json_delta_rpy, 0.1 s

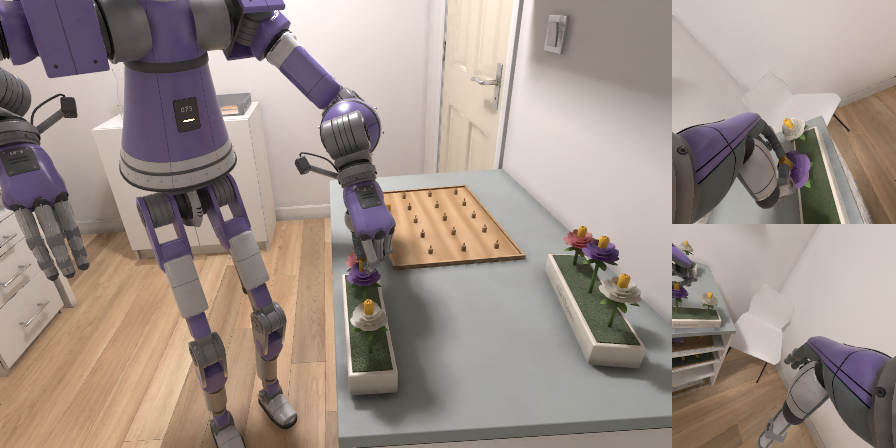R 379 -302 273, 0 0 -100, 100 0 0, 96, tips 15 -12 123, 21 106 124, 4 106 125, -13 107 122. L 549 76 147, 1 0 -100, -95 32 -1, 2, tips 18 -34 106, 19 -58 108, 7 -45 63, -10 -43 56. Base. Camera 994 -301 542, -72 52 -47, 61 79 -6

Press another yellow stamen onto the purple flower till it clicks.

{"left": {"position": {"x": -0.1, "y": 0.0, "z": -0.4}, "grip": 0.00, "thumb": {"thumb_x": 0.1, "thumb_y": -1.7, "thumb_z": -0.5}, "index": {"index_x": 0.3, "index_y": 1.5, "index_z": -1.3}}}
